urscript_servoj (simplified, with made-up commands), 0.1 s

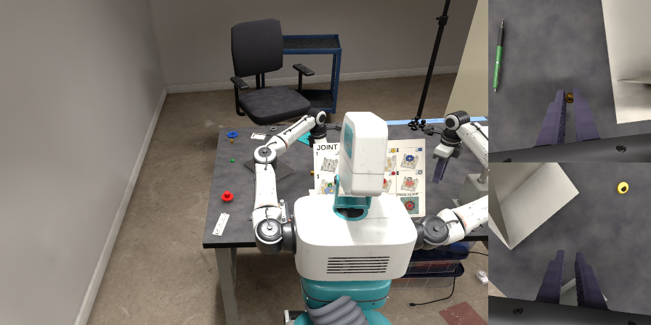R joints 122 72 -94 96 103 -115 -18, 400 -431 103, 0 0 -100, 69 -72 0, 18. L joints 105 5 -89 53 108 -93 -39, 556 -13 63, 0 -19 -98, -100 -1 0, 12. Torso joints 210. Base. Camera -707 252 990, 82 6 -57, 3 -100 -6
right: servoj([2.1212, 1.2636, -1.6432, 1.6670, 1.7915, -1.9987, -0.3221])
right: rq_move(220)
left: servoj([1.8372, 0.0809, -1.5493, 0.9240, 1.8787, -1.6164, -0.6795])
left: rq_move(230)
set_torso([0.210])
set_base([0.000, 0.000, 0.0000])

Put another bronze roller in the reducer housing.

right: servoj([2.1211, 1.2632, -1.6432, 1.6679, 1.7917, -1.9985, -0.3210])
left: servoj([1.8904, 0.1340, -1.5569, 0.9636, 1.9235, -1.6498, -0.6816])
left: rq_move(255)
